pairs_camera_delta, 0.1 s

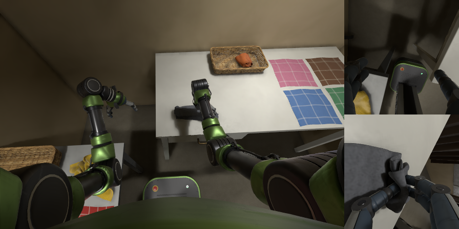R 237 7 928, 62 66 42, 58 -2 -82, 3, tips 0 -9 143, 12 12 146, -12 11 146. L -263 -15 817, 0 47 88, 97 -20 10, 116, tips 0 67 145, 12 -66 147, -12 -66 147. Base. Head -3 62. Camera 1663, 0 -47 -88

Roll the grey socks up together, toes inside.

R: position x=-4 y=-2 z=+1 rotation rx=+3.9 ry=-6.2 rz=+3.3 thumb thumb_x=+0 thumb_y=-4 thumb_z=+1 index index_x=+0 index_y=+1 index_z=+0 middle middle_x=+0 middle_y=+2 middle_z=+0 | L: position x=+0 y=+0 z=+0 grip=-1 thumb thumb_x=+0 thumb_y=+0 thumb_z=+0 index index_x=+0 index_y=+0 index_z=+0 middle middle_x=+0 middle_y=+0 middle_z=+0 | base forward=+0 left=+0 turn_left=+0.0
